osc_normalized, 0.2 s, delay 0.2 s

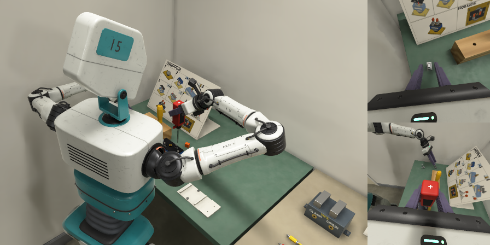R 432 -18 285, 21 74 -64, 96 -28 0, 42. L 594 393 64, 53 -29 -80, -48 -88 0, 38. Base. Camera -569 -616 1068, 71 39 -59, 51 -86 4

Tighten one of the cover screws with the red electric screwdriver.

[-0.004, -0.010, 0.002, 0.000, 0.000, 0.000, 0.50, 0.000, 0.000, 0.000, 0.000, 0.000, 0.000, 0.41, 0.000, 0.000, 0.000]
